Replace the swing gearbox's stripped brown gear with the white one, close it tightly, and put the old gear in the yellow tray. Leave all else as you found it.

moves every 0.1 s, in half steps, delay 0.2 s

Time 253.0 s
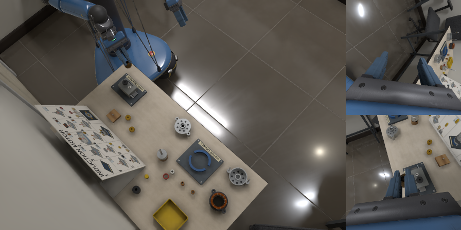C568 R430796431540568439416500445013e343769514 L493808488538571440489439421070e428766591

B514557470
B513553472
B512548474
B510543477
B508536481
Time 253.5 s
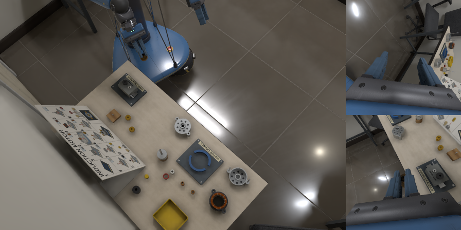C568 R447796439533568434411500455013e369769531 L516808488530571436480439423070e463766598

B506529485
B505520489
B503512494
hold
B502501499
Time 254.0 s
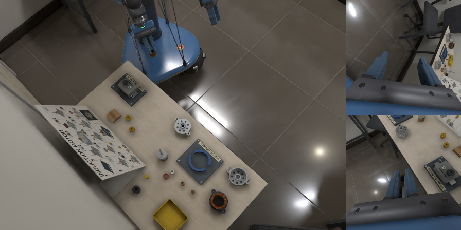C568 R454796441529568433408500460013e382769537 L526808487527571435476439424070e479766599

B505502498
B508504498
B511506497
B515508496
B518510495
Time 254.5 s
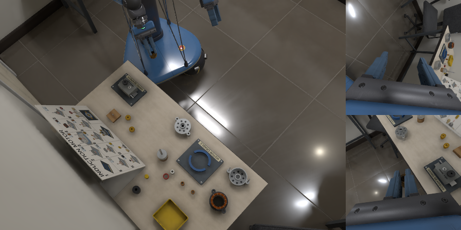C568 R456796438529568433408500461013e384769535 L528808484527571434475439424070e482766597

B521510494
B523511493
B525512493
B527514492
B530515491
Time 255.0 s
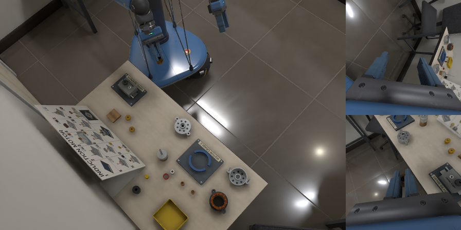C568 R463796430527568432407500463013e394769528 L536808474525571434474439425070e493766587

B533516491
L502500500 B535517491
B537518490
B538518489
B539519488
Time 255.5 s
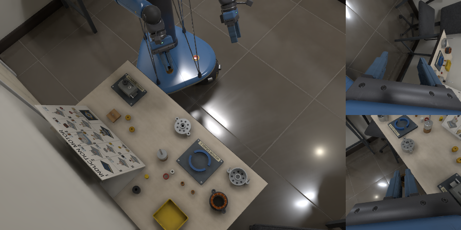C568 R475796417525568431406500466013e409769517 L550808458523571433471439426070e510766573

B540520488
B542520488
B543521488
B544521488
B544521487
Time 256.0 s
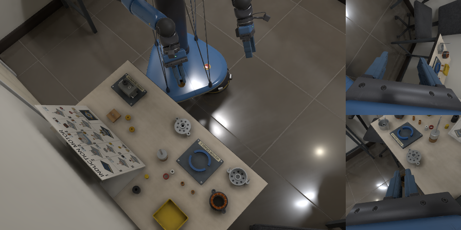C568 R488796399522568430404500470013e427769502 L564808437520571432468439427070e531766553

B544521487
B544521487
B544521488
B543521488
B542521488
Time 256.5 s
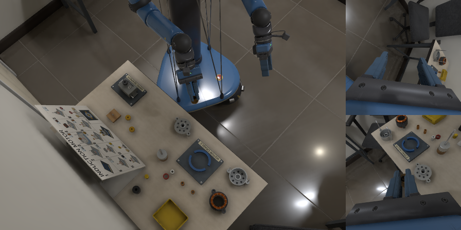C568 R502796377518568429403500476013e445769486 L581808411516571431464439429070e551766531

B542520488
B541520488
B539519489
B537518489
B536518490
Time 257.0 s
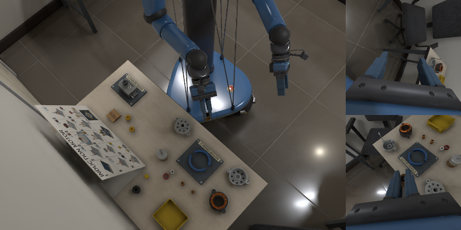C568 R514796358515568428402500480013e462769469 L594808388513571431461439431070e570766510

B534517490
B532515491
B530514492
B527514492
B524513493
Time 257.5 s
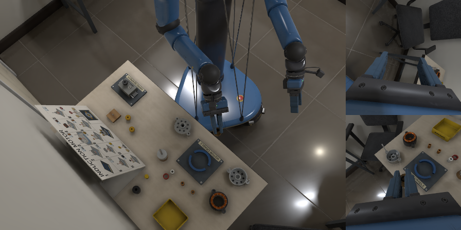C568 R521796345512568428401500483013e475769455 L602808372510571430458439432070e584766492

B522511494
B520509494
B517508495
B513507496
B510505497
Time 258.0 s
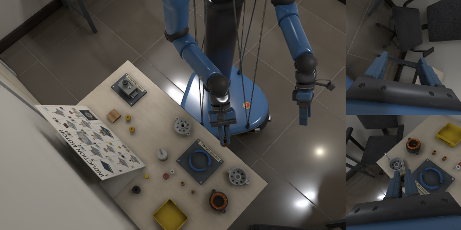C568 R527796334510568428401500486013e483769447 L609808359509571430457439433070e593766480

B507503498
B504502499
hold
hold
R479500481500504500500
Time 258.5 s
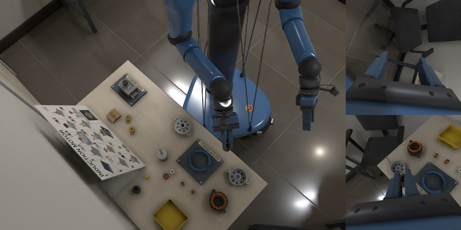C568 R528796332510568427401500486013e485769444 L610808356508571430456439434070e595766477

R454500458500510500500
R440502441500516500500
R429502431500518500500
R424502426500518500500
R422502427500518500500
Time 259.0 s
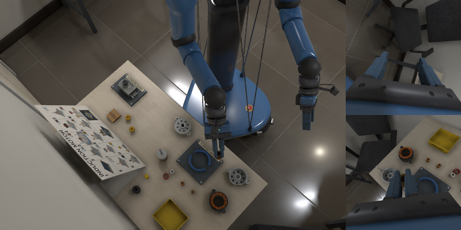C568 R515796320503568427400500497013e490770438 L610808356508571430456439434070e595766477

R423502429500518502500
R425500430500518502500
R425500430498520500500
R424502428498520500500
R424502428500518500500
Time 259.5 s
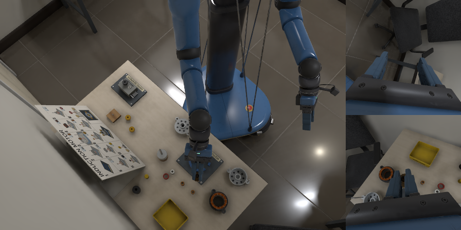C568 R494797299490568427401500514013e493770420 L610808356508571430456439434070e595766477

R424502428500518500500
R425502430500518500500
R427506431500518500500
R436526440500516502500
R446548449500512502500
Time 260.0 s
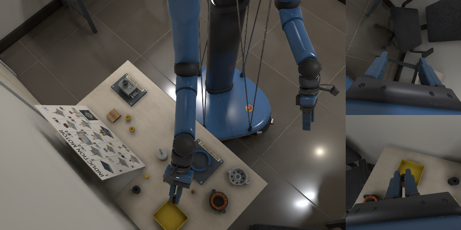C568 R473798279478568430405501531013e491765400 L610808356508571430456439434070e595766477

R467566467500508500500
R486576485
R497572497
R502558501
R503532503
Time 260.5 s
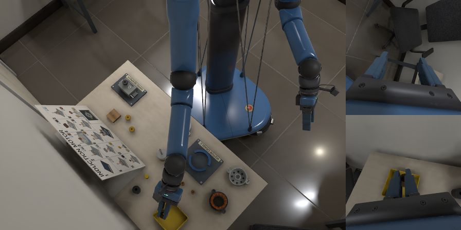C568 R464816271473568432407500537013e488761389 L610808356508571430456439434070e595766477

hold
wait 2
R502500500
hold
R511500493
R522504488500498500500
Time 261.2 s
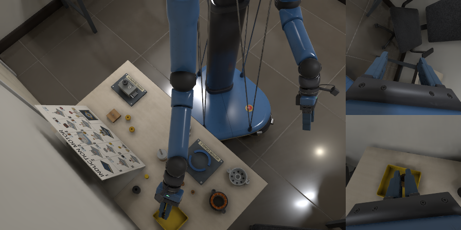C568 R465820271473568432407500537013e488760388 L610808356508571430456439434070e595766477

R522518490500496500500
R515530494500496500500
R507532496
R502528500
R500520502
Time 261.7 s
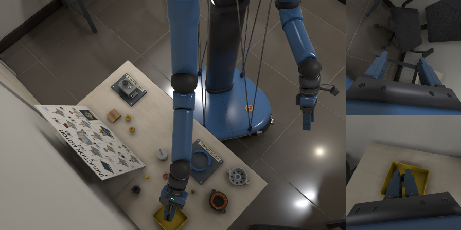C568 R469826269475568431406500535013e489758384 L610808356508571430456439434070e595766477

R498512500
R500506500
hold
hold
hold
hold
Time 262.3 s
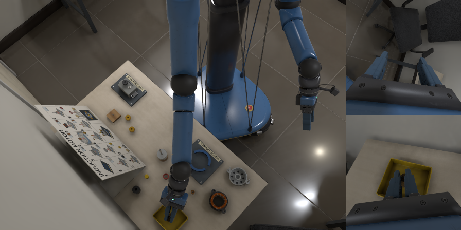C568 R469829269475568431406500535013e489757383 L610808356508571430456439434070e595766477

R500500502500500500517
hold
R500500500
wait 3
R500496500
R500484500
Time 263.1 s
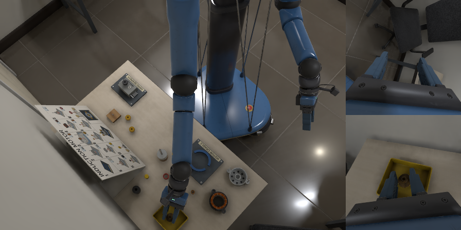C568 R469829269475568431406500535030e489757383 L610808356508571430456439434070e595766477

R501466504500500500530
R503442512
R508424523
R518426549
R528438571
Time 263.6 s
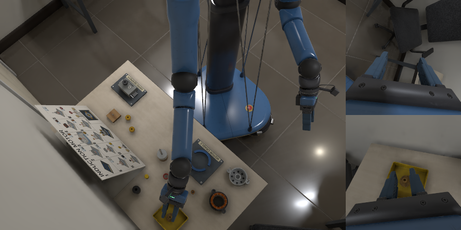C568 R470817272475568431406500535030e490762390 L610808356508571430456439434070e595766477

R525452568
R519466551
R511484528
R502496508
hold
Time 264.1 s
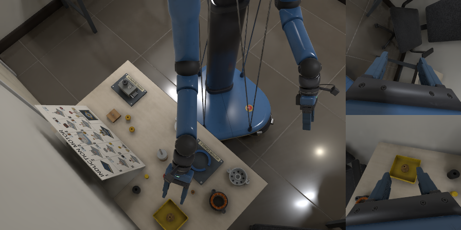C568 R476805287475568431406500534060e492768407 L610808357508571430456439434070e595766477

hold
hold
hold
hold
hold
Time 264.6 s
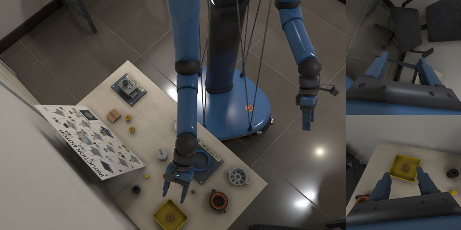C568 R476805287475568431406500535060e492768407 L610808356508571430456439434070e595766477

hold
hold
hold
hold
hold
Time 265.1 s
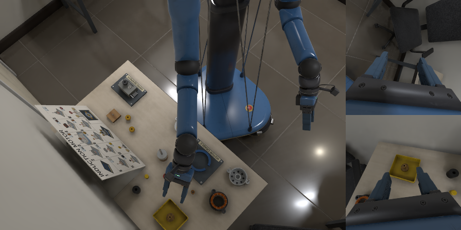C568 R476805287475568431406500535060e492768407 L610808356508571430456439434070e595766477

hold
hold
hold
hold
hold
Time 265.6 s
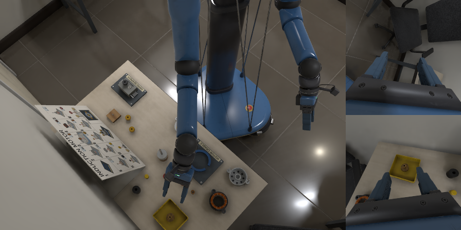C568 R476805287475568431406500535060e492768407 L610808356508571430456439434070e595766477

done
